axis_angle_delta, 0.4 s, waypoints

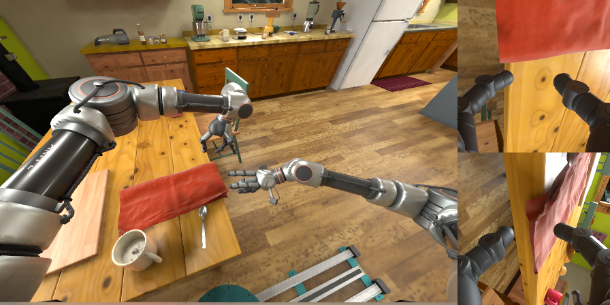R 462 -40 782, -7 89 -45, -23 43 87, 39, tips 0 -29 145, 23 102 129, 0 28 146, -23 102 129. L 596 72 869, -14 38 -91, -35 85 41, 40, tips 0 29 145, 23 -103 129, 0 -28 146, -23 -103 129. Base. Head 0 45. Camera 131 0 1316, 71 0 -71, 0 -100 0

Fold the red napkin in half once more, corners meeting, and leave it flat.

right position: -0.1 1.0 0.1; rotation: 0.07 -0.16 0.98 0.1; gripper: 3.9; thumb: 0.0 0.0 0.0; index: 0.0 -0.1 0.1; middle: 0.0 0.0 0.0; ring: 0.0 -0.1 0.1
left position: 0.0 0.0 0.0; rotation: -0.99 -0.12 -0.02 0.1; gripper: 4.0; thumb: 0.0 0.0 0.0; index: 0.0 0.0 0.0; middle: 0.0 0.0 0.0; ring: 0.0 0.0 0.0
base: 0.1 -0.3 -0.7
